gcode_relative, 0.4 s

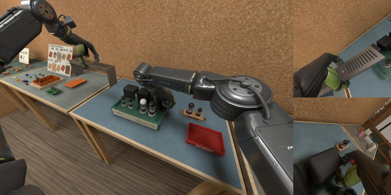R 511 34 94, 1 2 -100, 26 -97 -2, 44, tips 15 17 125, 24 76 126, 6 77 125, -10 40 66, -21 39 60. L 534 429 283, 0 0 -100, -98 18 0, 51, tips 15 -13 125, 24 -79 126, 7 -80 125, -10 -43 56, -22 -41 51. Camera 107 25 446, 78 19 -60, 24 -97 0

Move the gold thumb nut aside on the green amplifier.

T1 G91 G1 X-0.8 Y-0.3 Z-9.2 A0.0 B0.0 C0.0 S44.5
T2 G91 G1 X0.0 Y0.0 Z0.0 A0.0 B0.0 C0.0 S36.4
